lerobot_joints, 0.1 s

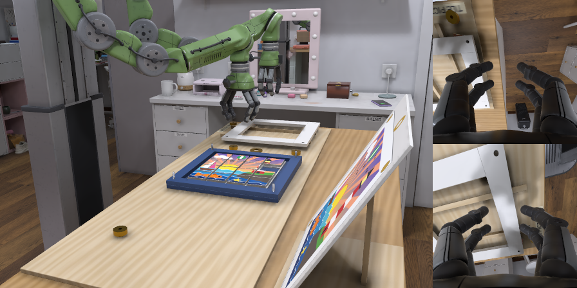R joints -48 28 20 56 131 133 11, 441 196 74, 0 -1 -100, -98 21 0, 52, tips 18 -34 146, 18 34 147, -18 34 147, -18 -34 146. L joints 29 2 54 57 118 150 -7, 484 426 124, 0 0 -100, 10 100 0, 39, tips 18 27 147, 18 -28 146, -18 -28 146, -18 28 147. Torso joints 792. Base. Camera 884 -1132 400, -36 89 -29, 93 36 -3
{"right_j1.pos": -47.6, "right_j2.pos": 28.0, "right_j3.pos": 20.2, "right_j4.pos": 56.3, "right_j5.pos": 130.9, "right_j6.pos": 132.8, "right_j7.pos": 10.8, "right_grip.pos": 42, "right_thumb_x.pos": 18.4, "right_thumb_y.pos": -34.3, "right_thumb_z.pos": 146.4, "right_index_x.pos": 18.4, "right_index_y.pos": 34.1, "right_index_z.pos": 146.5, "right_middle_x.pos": -18.4, "right_middle_y.pos": 34.2, "right_middle_z.pos": 146.8, "right_ring_x.pos": -18.4, "right_ring_y.pos": -34.4, "right_ring_z.pos": 146.3, "left_j1.pos": 29.3, "left_j2.pos": 2.4, "left_j3.pos": 54.0, "left_j4.pos": 57.4, "left_j5.pos": 118.0, "left_j6.pos": 150.2, "left_j7.pos": -7.0, "left_grip.pos": 31, "left_thumb_x.pos": 18.4, "left_thumb_y.pos": 27.2, "left_thumb_z.pos": 146.5, "left_index_x.pos": 18.4, "left_index_y.pos": -27.6, "left_index_z.pos": 146.4, "left_middle_x.pos": -18.4, "left_middle_y.pos": -27.6, "left_middle_z.pos": 146.4, "left_ring_x.pos": -18.4, "left_ring_y.pos": 28.0, "left_ring_z.pos": 146.6, "t1.pos": 792.5, "forward.pos": 0.0, "left.pos": 0.0, "turn_left.pos": 0.0}

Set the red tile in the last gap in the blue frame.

{"right_j1.pos": -49.1, "right_j2.pos": 30.3, "right_j3.pos": 19.0, "right_j4.pos": 53.8, "right_j5.pos": 133.3, "right_j6.pos": 129.1, "right_j7.pos": 3.3, "right_grip.pos": 42, "right_thumb_x.pos": 18.4, "right_thumb_y.pos": -34.4, "right_thumb_z.pos": 146.3, "right_index_x.pos": 18.4, "right_index_y.pos": 33.8, "right_index_z.pos": 146.6, "right_middle_x.pos": -18.4, "right_middle_y.pos": 34.3, "right_middle_z.pos": 146.8, "right_ring_x.pos": -18.4, "right_ring_y.pos": -34.1, "right_ring_z.pos": 146.4, "left_j1.pos": 29.2, "left_j2.pos": 2.3, "left_j3.pos": 54.1, "left_j4.pos": 57.4, "left_j5.pos": 117.9, "left_j6.pos": 150.3, "left_j7.pos": -7.0, "left_grip.pos": 31, "left_thumb_x.pos": 18.4, "left_thumb_y.pos": 27.8, "left_thumb_z.pos": 146.1, "left_index_x.pos": 18.4, "left_index_y.pos": -27.7, "left_index_z.pos": 146.1, "left_middle_x.pos": -18.4, "left_middle_y.pos": -27.8, "left_middle_z.pos": 146.2, "left_ring_x.pos": -18.4, "left_ring_y.pos": 28.1, "left_ring_z.pos": 146.5, "t1.pos": 792.5, "forward.pos": 0.0, "left.pos": -0.1, "turn_left.pos": 0.0}
